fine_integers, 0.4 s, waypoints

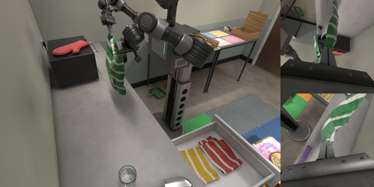R 459 -87 1345, 0 53 -85, 71 60 37, 2. L 501 224 1347, 2 -71 -70, 100 2 1, 2. Camera 772 1011 1739, -34 -70 -63, -90 43 0
45931,-8721,134463,-10912,-26167,-7493,207,50078,22408,134698,17397,17647,-7218,185

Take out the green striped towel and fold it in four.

45889,-8829,133979,-10907,-26160,-7512,0,50060,22762,135798,17739,17690,-7140,0
